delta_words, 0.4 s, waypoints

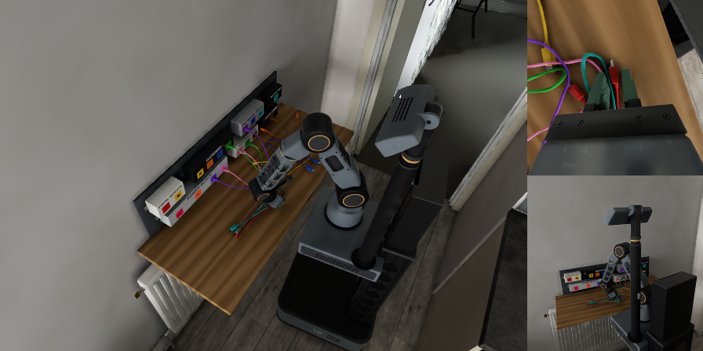R 62 1176 869, 41 84 35, 64 1 -77, 23. Base. Camera 2099, 0 76 65, 100 0 0

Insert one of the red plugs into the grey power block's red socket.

R down 4 away 1 tipaway 0 close 21 B500500500
